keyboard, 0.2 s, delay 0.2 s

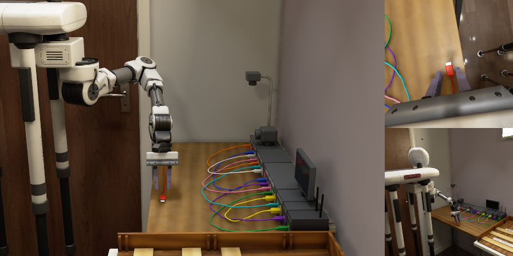R -99 677 1569, 2 94 -35, -100 0 -7, 32. Base. Camera 728, 0 28 96, 100 -1 0

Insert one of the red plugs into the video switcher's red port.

> f13
